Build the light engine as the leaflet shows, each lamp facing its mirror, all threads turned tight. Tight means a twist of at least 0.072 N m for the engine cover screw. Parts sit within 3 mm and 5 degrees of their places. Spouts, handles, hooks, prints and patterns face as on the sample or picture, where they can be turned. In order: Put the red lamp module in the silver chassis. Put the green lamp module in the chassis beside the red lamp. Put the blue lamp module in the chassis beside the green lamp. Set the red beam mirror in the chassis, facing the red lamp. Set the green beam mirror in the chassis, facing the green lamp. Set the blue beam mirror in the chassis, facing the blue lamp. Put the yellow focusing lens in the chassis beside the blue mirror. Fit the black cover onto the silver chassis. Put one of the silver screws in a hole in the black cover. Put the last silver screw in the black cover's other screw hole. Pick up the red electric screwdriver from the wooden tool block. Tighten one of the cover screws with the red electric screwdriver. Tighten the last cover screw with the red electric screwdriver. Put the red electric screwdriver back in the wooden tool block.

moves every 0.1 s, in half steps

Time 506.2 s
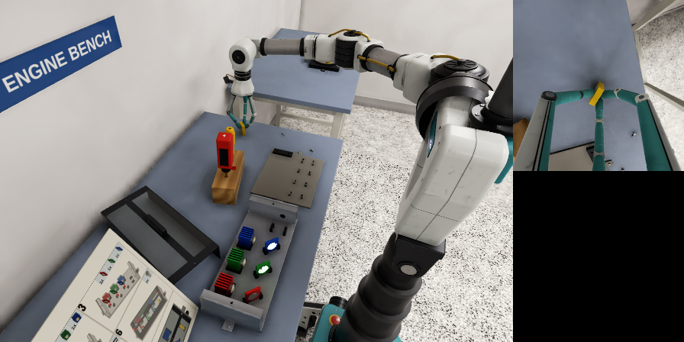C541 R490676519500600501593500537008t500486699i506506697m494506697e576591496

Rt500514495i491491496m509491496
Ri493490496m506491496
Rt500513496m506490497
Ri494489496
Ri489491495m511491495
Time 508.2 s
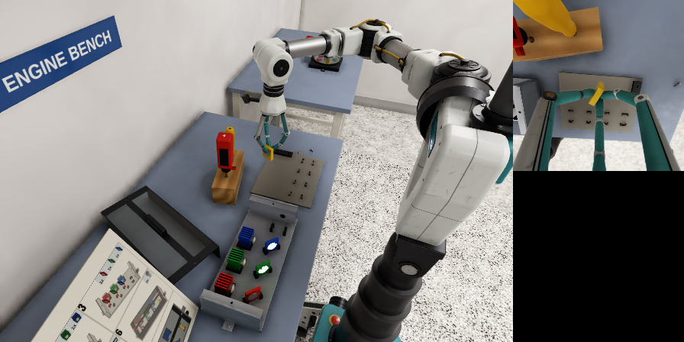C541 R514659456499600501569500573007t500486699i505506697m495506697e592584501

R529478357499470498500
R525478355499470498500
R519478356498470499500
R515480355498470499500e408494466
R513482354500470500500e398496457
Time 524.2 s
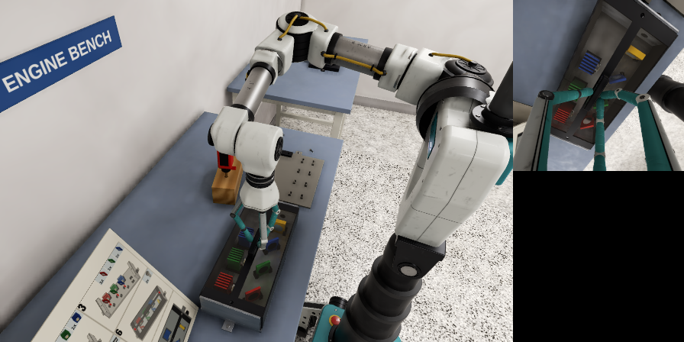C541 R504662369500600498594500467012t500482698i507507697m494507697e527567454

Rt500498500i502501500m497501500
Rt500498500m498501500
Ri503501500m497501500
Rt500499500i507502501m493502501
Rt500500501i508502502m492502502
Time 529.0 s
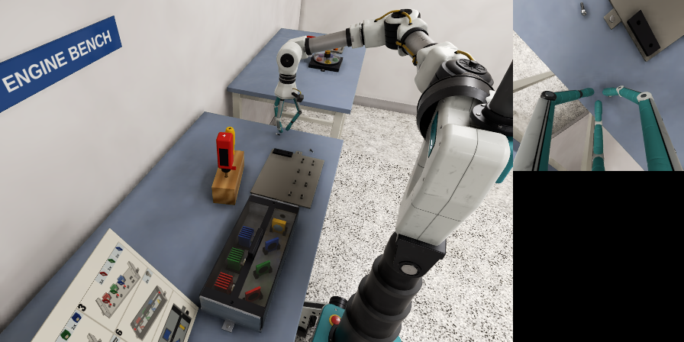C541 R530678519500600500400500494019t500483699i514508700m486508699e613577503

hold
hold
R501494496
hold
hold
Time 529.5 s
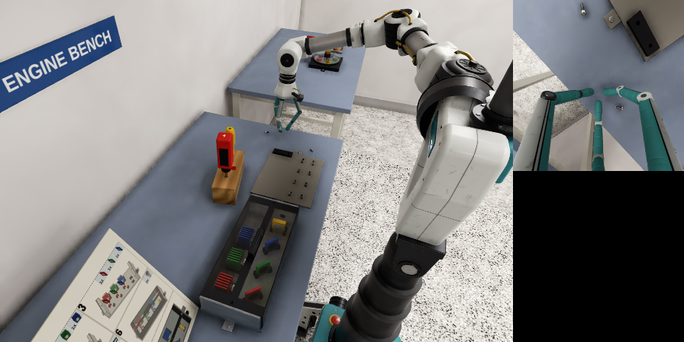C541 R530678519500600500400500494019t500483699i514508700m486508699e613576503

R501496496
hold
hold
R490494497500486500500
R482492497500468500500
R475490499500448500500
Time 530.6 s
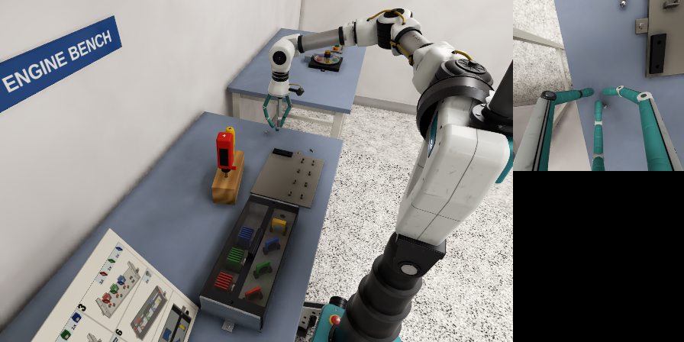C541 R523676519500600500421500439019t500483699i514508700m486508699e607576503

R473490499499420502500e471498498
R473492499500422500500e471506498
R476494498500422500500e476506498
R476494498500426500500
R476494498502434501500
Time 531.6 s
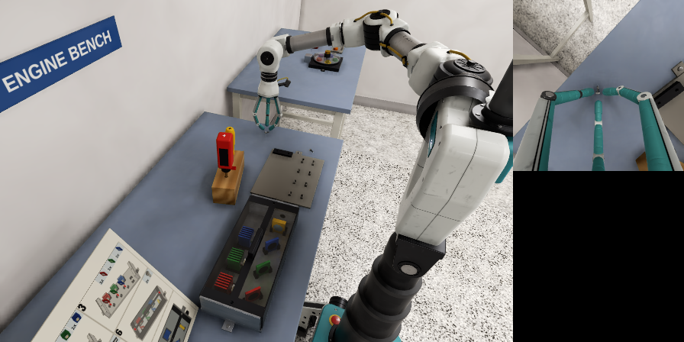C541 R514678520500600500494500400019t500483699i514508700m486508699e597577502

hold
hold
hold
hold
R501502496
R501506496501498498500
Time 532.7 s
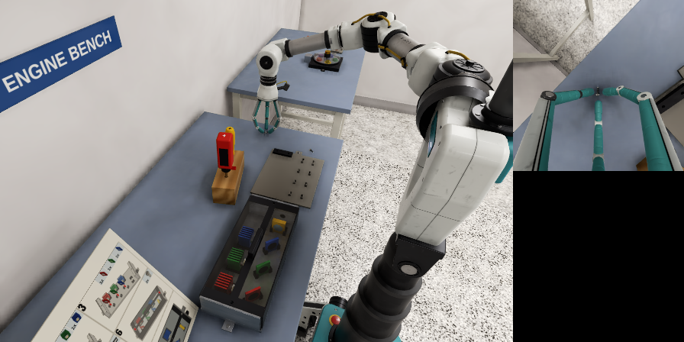C541 R513681520500600500495500400019t500483699i514508700m486508699e596579502

R501512498
R501512496
R501512496
R501510496
R501496496
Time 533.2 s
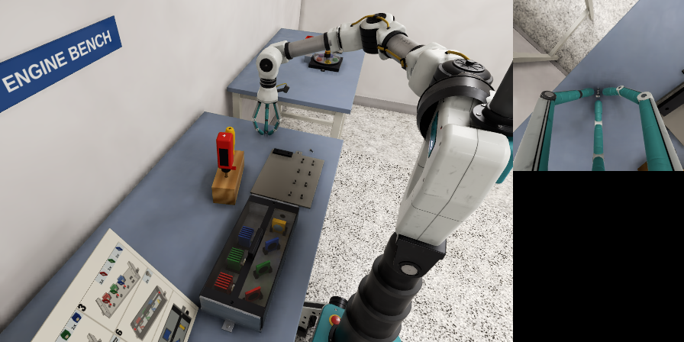C541 R513683520500600500495500400019t500483699i514508699m486508699e595580502

hold
Ri501501501m500501501
hold
hold
hold
Rt500504500i495497500m505497500
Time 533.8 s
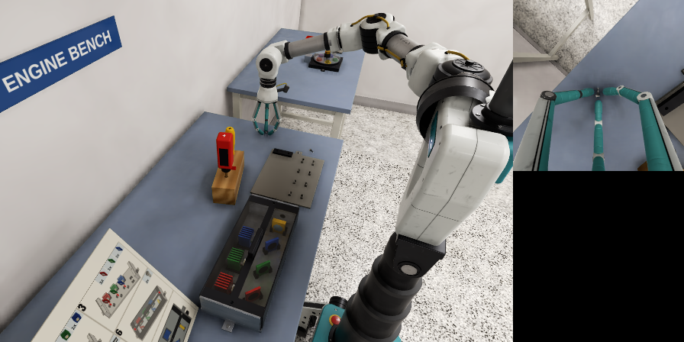C541 R513683520500600500495500400020t500483699i514508700m486508700e595580502

hold
Rt500504500i495497499m505497499
Rt500504501i495497500m505497500
Rt500504500i495497500m505497500
Rt500505500
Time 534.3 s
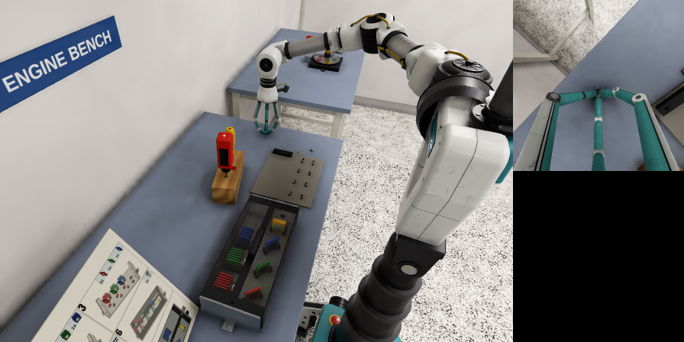C541 R513683520500600500495500400004t500490700i507504700m493504700e595580502

Rt500502499i497499499m502499499
Rt500506498i492496497m508496497
Rt500507497i490495495m510494495
hold
R501500498i491495496
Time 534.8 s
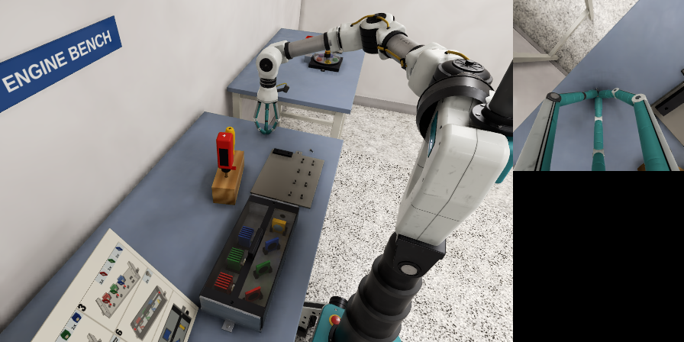C541 R513683520500600500495500400001t500491699i505504699m494503699e595580502

Ri493495497m509495496
R502498499
hold
hold
hold
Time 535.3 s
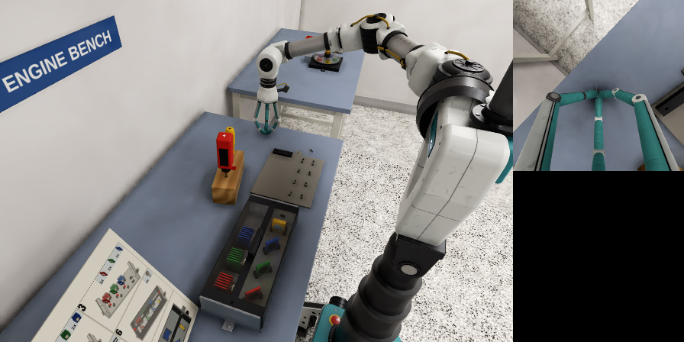C541 R513683520500600500495500400002t500491699i505504699m494504699e595580502

R501500496
hold
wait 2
R501496498t500503499i497497499m504497498
R501494498t500501500i499500500m500500501
Rt500499500i501501500m499500500
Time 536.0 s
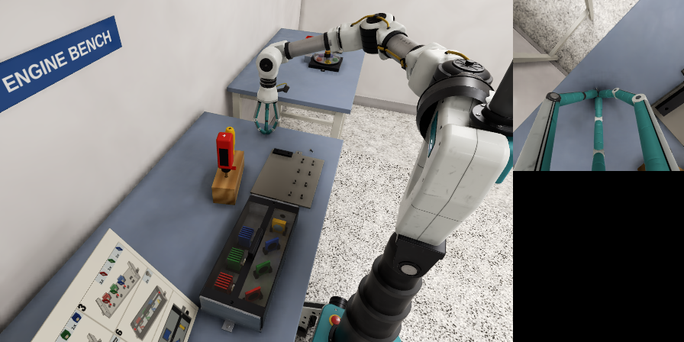C541 R513683520500600500495500400002t500491699i506504699m494504699e595580502

R501492496t500498500i501501500m499501500
Rt500497499i502501499m498501499
Rt500497500i502501500
Rt500495500i506503500m494504500
Rm494503500
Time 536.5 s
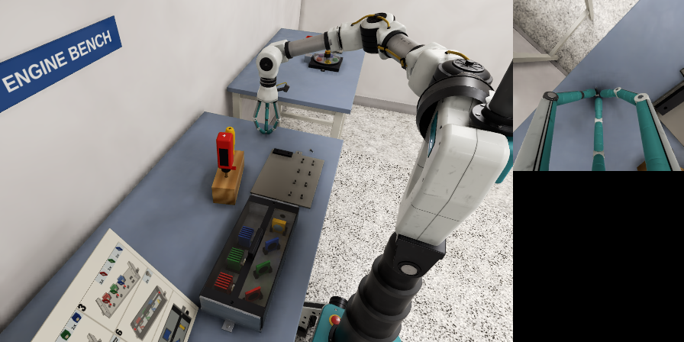C541 R513682520500600500495500400009t500487699i508506699m491505699e596579502

Ri504502500
Ri502501500
hold
R501486498
R502468499502500501500
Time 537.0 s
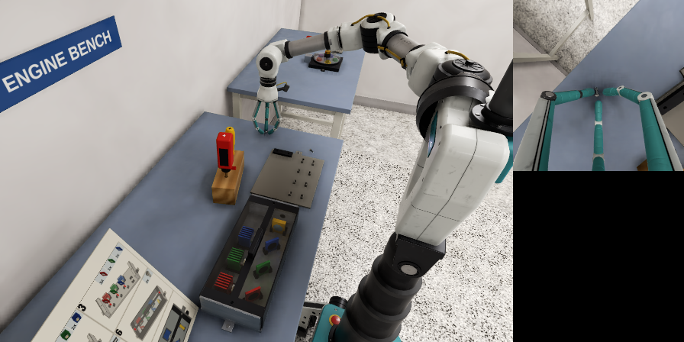C541 R513681520500600500495500400019t500484699i514509699m486508699e596579502

R502462499
hold
R501488498
R501498498
hold
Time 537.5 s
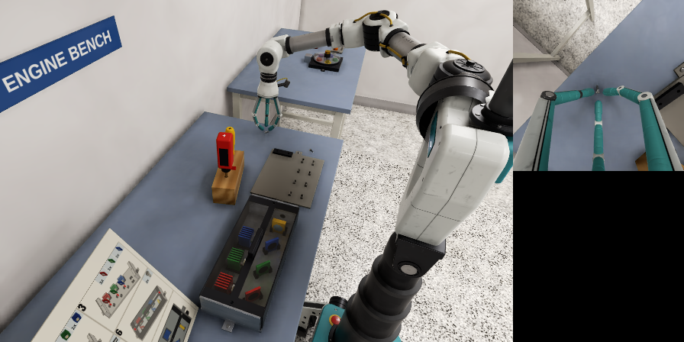C541 R513678520500600500495500400019t500484699i514509699m486508699e597578502

hold
hold
R501500498500498500500
R501504498500492500500
R501508498500486500500
R501510498500482500500
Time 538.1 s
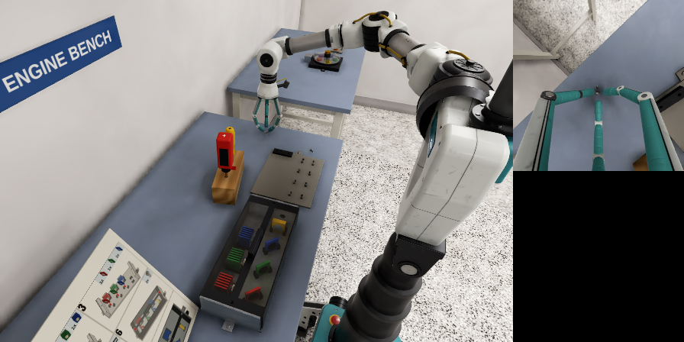C541 R513679520500600500500500400019t500484699i514509699m486508699e597578502

R501510498500480500500
R501512498499480502500
R501512498499484502500
R501512498
R501510498
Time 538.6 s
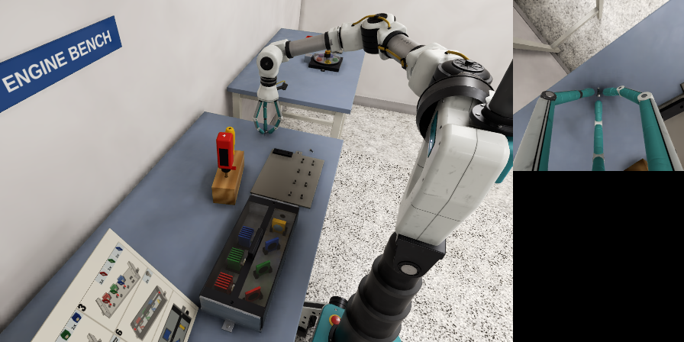C541 R513682520500600500512500401019t500484699i514509699m486508699e596580502

R501510498
R501510496
R501496496
Rt500500501
Ri500500501
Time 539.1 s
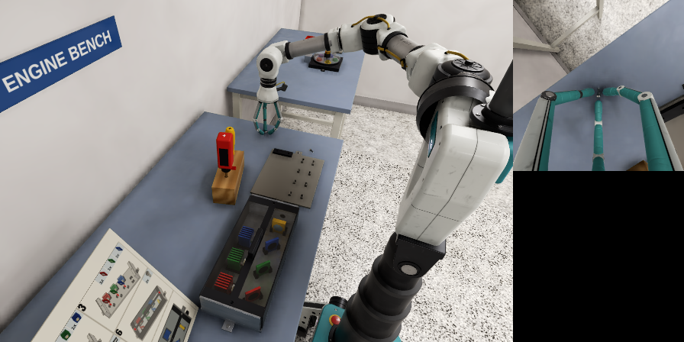C541 R513683520500600500512500401019t500484699i514508699m486508699e596580502

hold
Rt500499500
hold
Rt500501500i499499500
Rt500505500i495497500m504498500
Rt500505500
R501498498t500506500i495497500m504498500
Rt500505500i495497500m504498500
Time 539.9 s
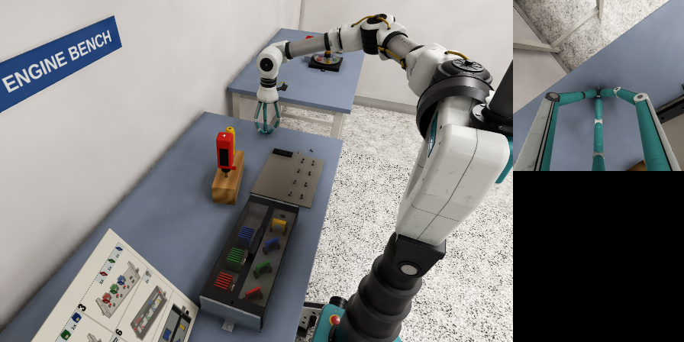C541 R513683520500600500512500401008t500490700i509505700m490506699e596580502

Rt500505500i495497500m504498500
Rt500506500i495497500m504498500
R501500496t500502499i497498499m502499499
Rt500506497i492496496m507496496
Rt500506496i490495495m509494495
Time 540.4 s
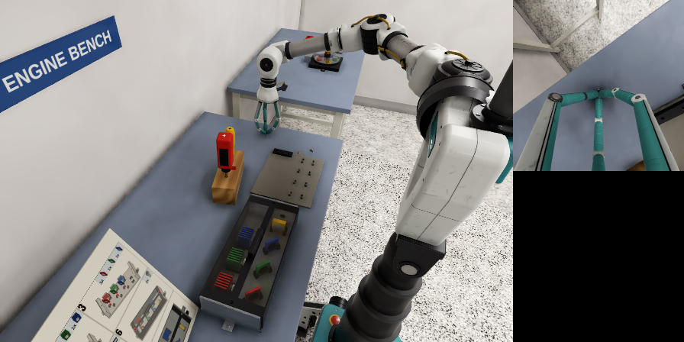C541 R513683520500600500512500401002t500494699i506503699m492505699e596580502

R501498498i491495496m509495496
Rt500506498
Ri492496497m508496497
R501498496
hold
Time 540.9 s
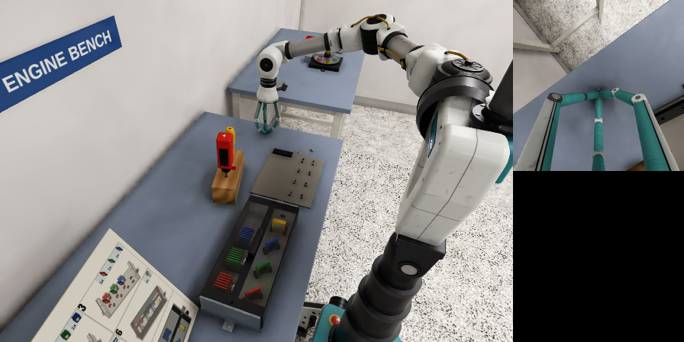C541 R513683520500600500512500401001t500494699i505503699m492505699e596580502

hold
R501496496
R501488498
R501480496
R501468490
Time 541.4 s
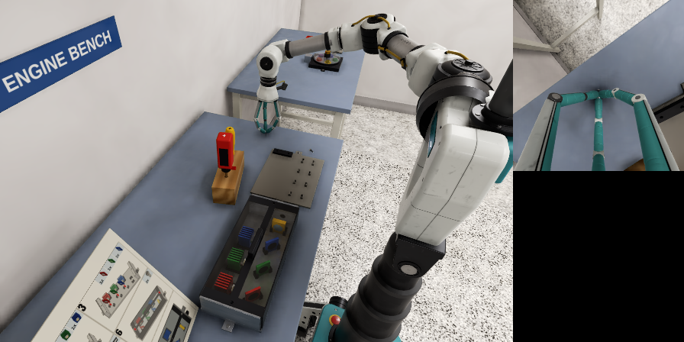C541 R513682520500600500512500401001t500494699i505503699m492505699e596580502

R500460477
R498460456
R495466436500498500500
R492470415498498501500
R490474402495496503500
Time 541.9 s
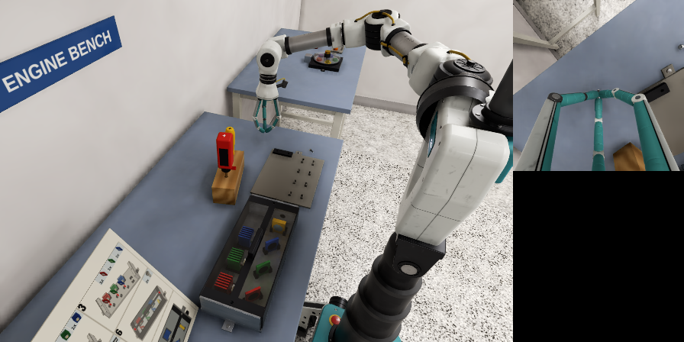C541 R512675511499600500512500401001t500494699i505503699m492505699e598577502

R489476387493496504500
R488476377490494506500e500492500
R486478368488492507500
R487478364488492507500
R488482362488492507500
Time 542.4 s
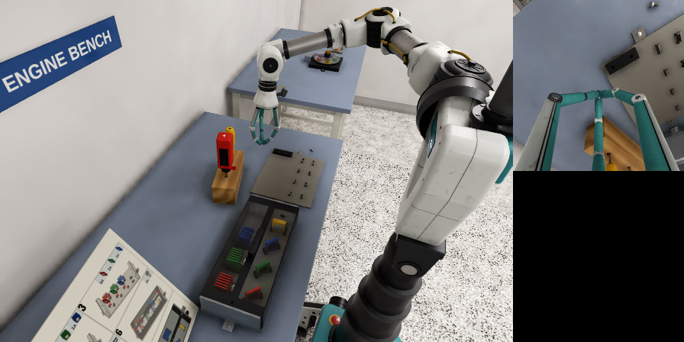C541 R508670482494600492517494402001t500494699i505503699m492505699e598575502

R488482362488492507500
R486482361487492509500
R488482362487492509500t500505499i491497497m508495497e472500495
R488482362489492509500e467498493
R486482361489492509500e459498491
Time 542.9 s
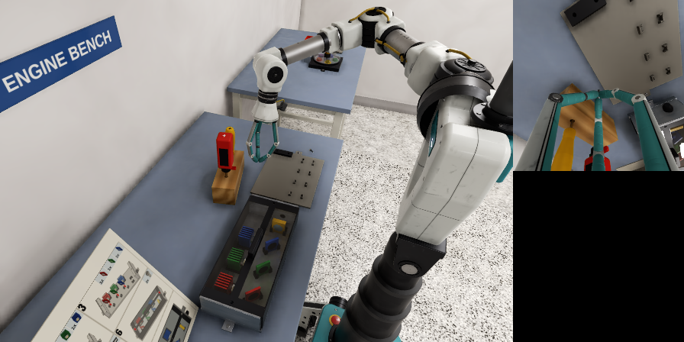C541 R505667453489598484524487404001t500494699i505504699m492504699e592575501

R486484361489492509500e457500490
R488482362487492509500e452502487
R488482362487492509500e450498486
R488482362489492509500
R487482364489492509500
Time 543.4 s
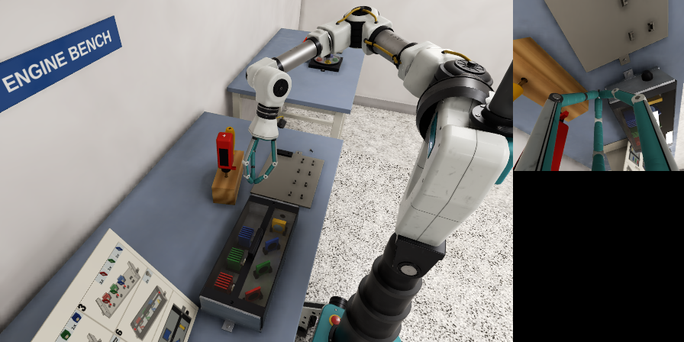C541 R501664424483596476530482407001t500494699i505504699m492504699e580574498

R486482361489492509500
R488484362489492511500
R488484362489492511500
R488484362489492511500e423500456
R486482361489492509500
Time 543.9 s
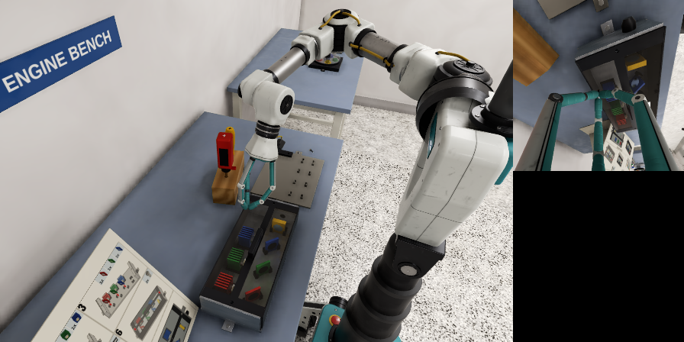C541 R497660394478592468537477410001t500494699i505504699m492504699e563575491

R488482362491492510500
R488484362491492512500
R488484362491494512500
R486484361489494511500e422506429
R488486362489494509500e422504421
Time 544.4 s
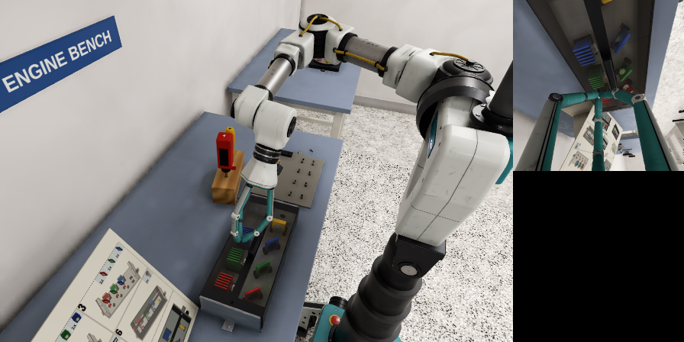C541 R493657365473588460544474414001t500494699i505504699m492504699e544575477

R486488361491494510500e425504419
R487496364493494511500i492497497m509496497e426510407
R488502368494496509500e432516407
R490514383e442520409
R491526404e455526423
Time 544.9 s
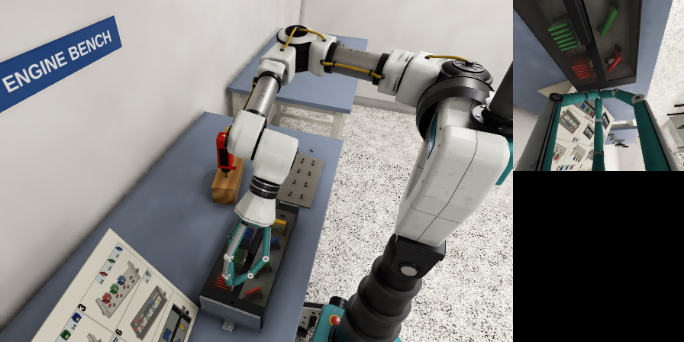C541 R490657337470584455548473417001t500494699i505504699m492505699e528576457

R495534436e471524448
R497536464
R500526484
hold
hold
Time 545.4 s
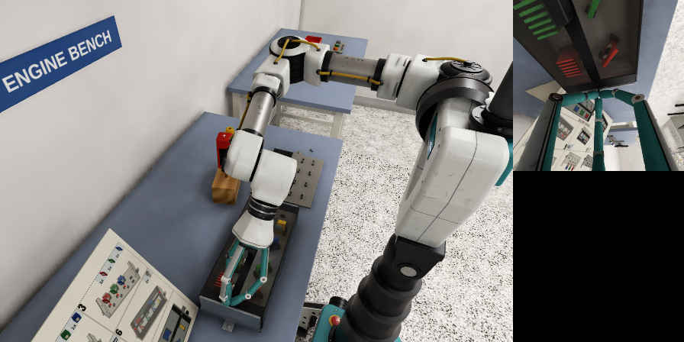C541 R489663331470584455548472417001t500494699i505504699m492505699e524580449

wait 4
R502502499
hold
hold
hold
R499500498
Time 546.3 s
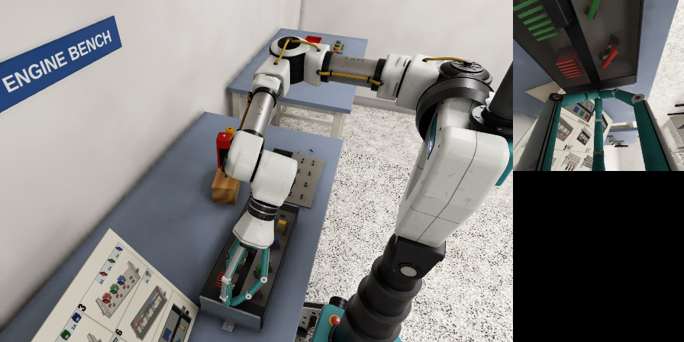C541 R490663331469584455548473417001t500494699i505504699m492505699e524581449

R499502498
R499504498
R501506496
R501508496
R502508499
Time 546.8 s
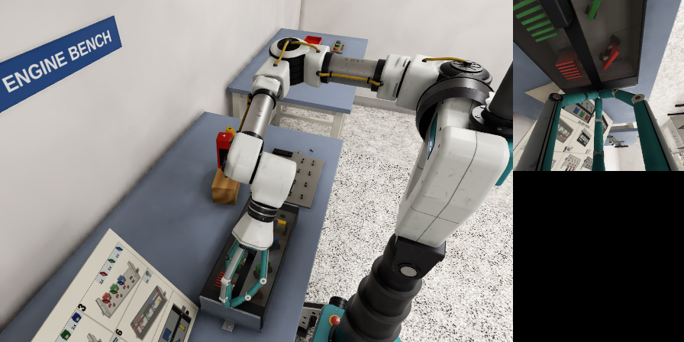C541 R489665331469584455548473417001t500494699i505504699m492505699e524581449

R502508499
R502508499
R502506499
R502506501
R504506501
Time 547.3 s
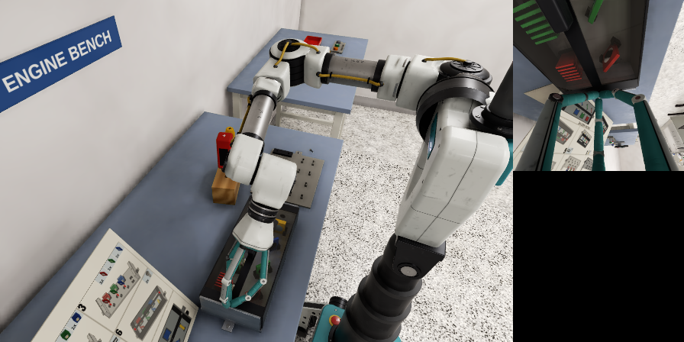C541 R489666332469584455548473417001t500495699i505504699m492506699e524582449

R505506504
R507504504
R507504506
R507504506t499502499m511495496
R506504508
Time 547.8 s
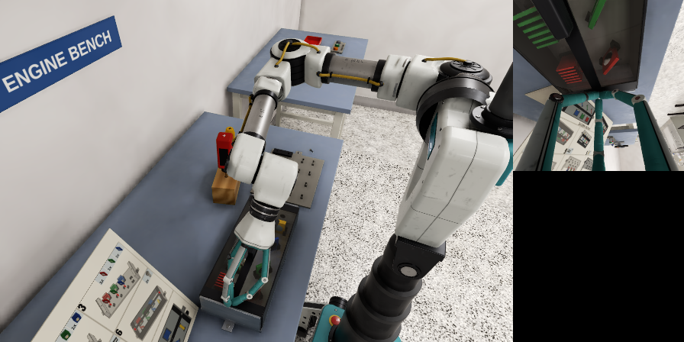C541 R490666333469584454548472417001t500496698i504504699m491506700e524583451

R509502506
R508502508t499502499
R508502508t500503499i495497498
Ri495494497m511494496
R505504505i495494497
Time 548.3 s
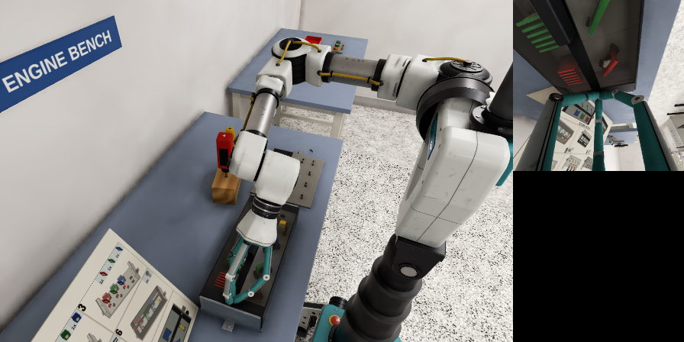C541 R491665334469583454548472417001t500496698i502505699m489506700e525583452

hold
Rm511494496
hold
hold
R501498498500500500500
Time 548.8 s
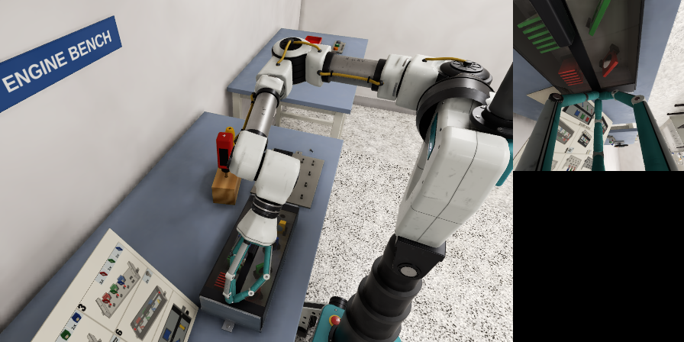C541 R491665334469583454548472417001t500496698i502504698m489505700e526582453

hold
hold
Ri495496498
Rt500503498i495497498
R503500497t500501499i498498499m506497498
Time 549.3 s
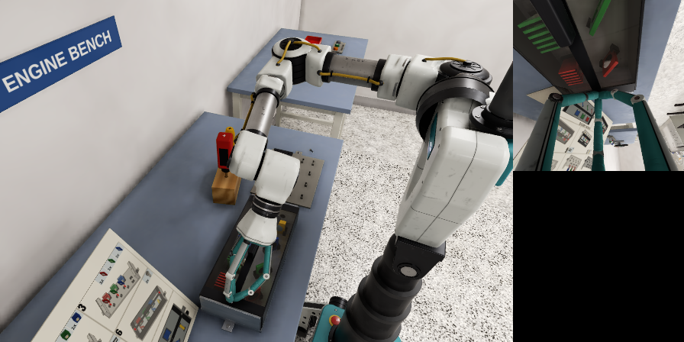C541 R491665334469583454548472417000t500496698i503503698m492504699e526583453

R504504499502500501500
R504506499502500499500
Rt500503500i497498499
Ri496497499
Rt500504499i495496498m507496497
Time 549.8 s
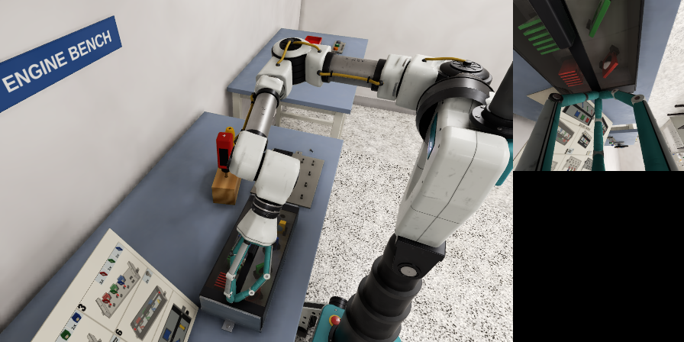C541 R491666335469584455548472417000t500495698i504503699m492504699e525583453

Ri494495497m508496497
R502502499m509495496
Rt500503499
R502498499t500501500i497496498m507496497
R502494499t500495501i503500500m502499499
R502490499t500489502i509502501m497502500
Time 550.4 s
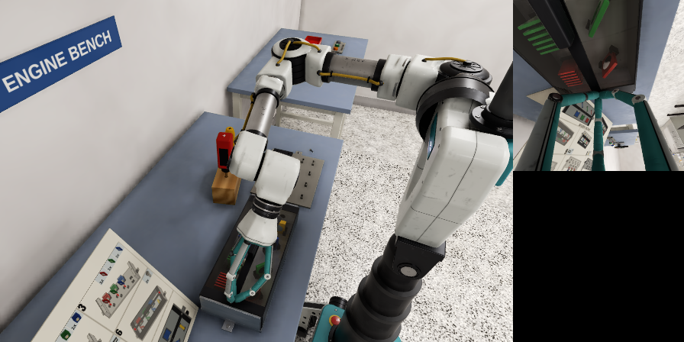C541 R492666335470584455548473417001t500494698i505504699m493504699e525583452

R502486499t500489502i509503501m494504501
Rt500492501
hold
hold
R501498498t500501500
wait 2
R503472503t500499500i501501500
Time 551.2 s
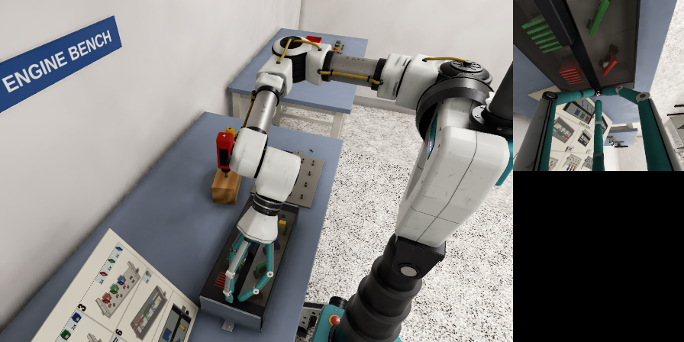C541 R492664335470584455548472417017t500485700i513507700m487508700e526582453

R508448515501502498500e511464520
R520438547502508494500e528454549
R534446580501514490500e549460578
R543466607500524484500e567474597
R548482619499530479500e578484602
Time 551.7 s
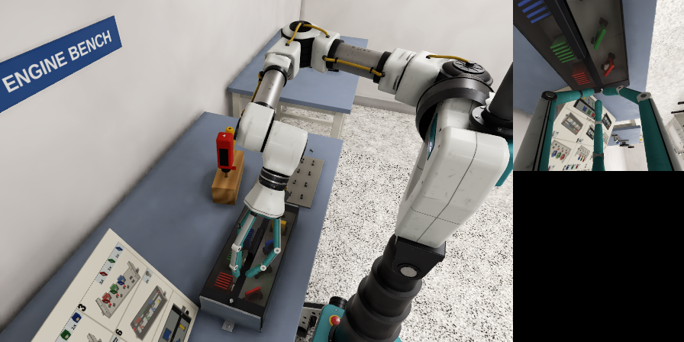C541 R496654347471585457540470413019t500484700i514508700m487508700e532574463

R550498621501536475500e580492592
R550506619501538473500e585498590
R549510617501540473500e590500587
R549514617503540474500e592502579
R549514617502542476500e598504573
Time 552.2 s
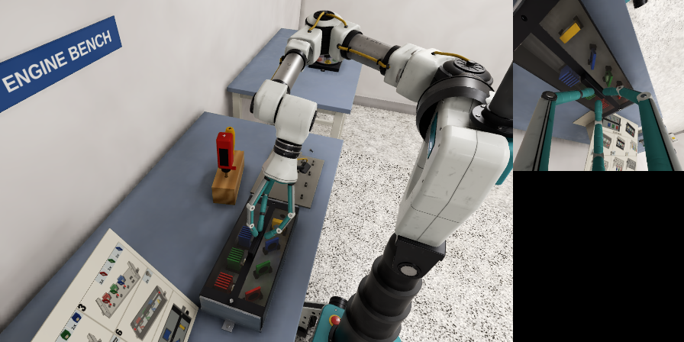C541 R507656373476590464509465407019t500484700i514508700m487508700e551573482

R548516619504542476500e603504570
R548516619504542476500e610500567
R549516617504542476500e609502557
R547514617504544478500e614498552
R549514617506544479500
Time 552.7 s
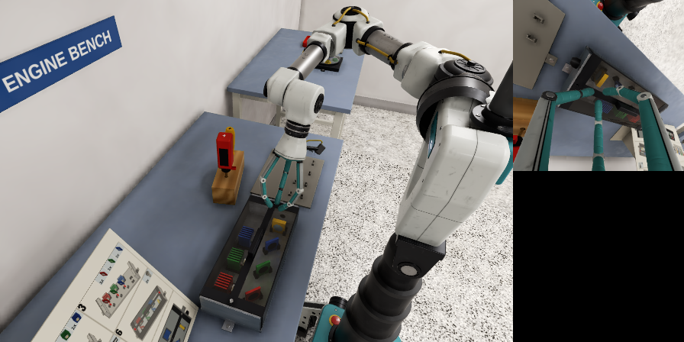C541 R518660400481594473474469409019t500484700i514508700m487508700e573574495

R546512618505544481500
R548514619507544481500
R546516618507544481500
R549516617507544481500
R547514617509544482500e608504513
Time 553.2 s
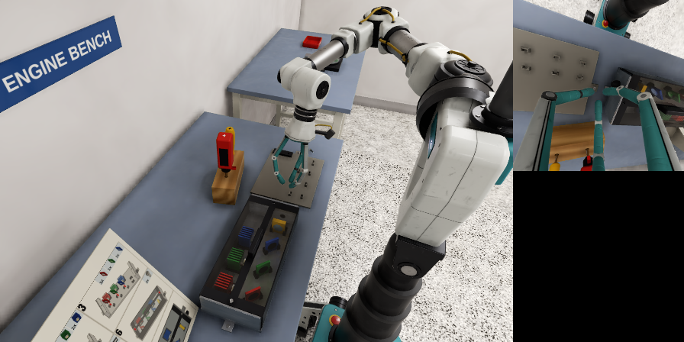C541 R528663426487597481442477422019t500484700i514508700m487508700e598575502

R548514619509544484500e608504507
R548514619511544484500e603502503
R548516619510546486500
R546514618510546486500
R546514618511546489500
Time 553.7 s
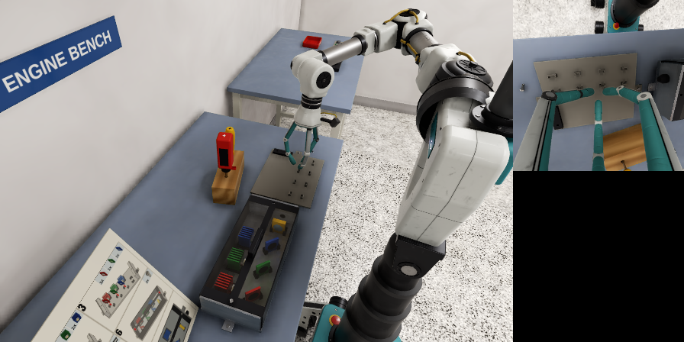C541 R538666450493599490420488442019t500484700i514508700m487508700e619577502

R546516618511544489500
R548516619511542489500
R548518619511536491500
R547520617510528494500
R544522605507518496500
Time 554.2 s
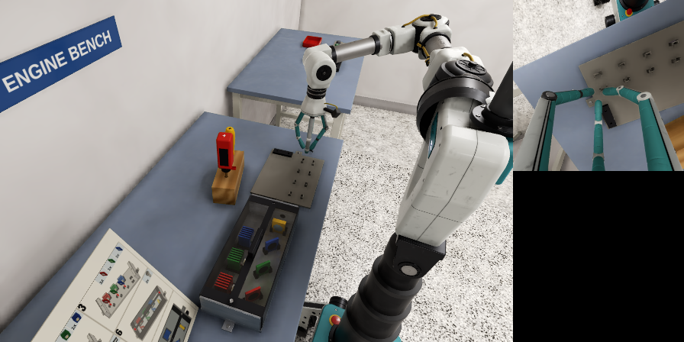C541 R550671479499600498405498470019t500484700i514508700m487508700e635579500

R538522589505512497500
R527526561
R515528535
R506522514
hold
